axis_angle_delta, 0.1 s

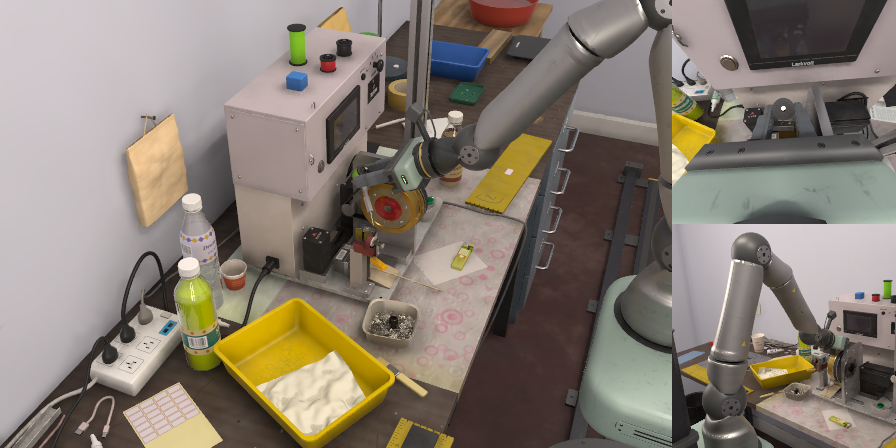R 587 2 208, 88 1 -47, 2 -100 1, 29. Camera 156 1010 923, 35 -72 -60, -90 -43 -2

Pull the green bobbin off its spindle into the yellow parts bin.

position: -0.3 0.1 0.2; rotation: 0.14 0.99 0.00 3.8; gripper: 0.0
